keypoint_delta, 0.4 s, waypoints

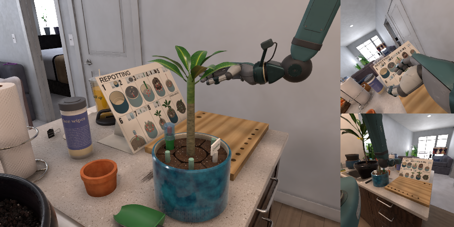R 106 172 723, -95 27 -16, -16 0 99, 46, tips 15 16 124, 24 77 125, 7 78 126. Base. Camera 1358, -1 36 93, 100 3 0

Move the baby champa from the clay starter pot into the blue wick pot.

done
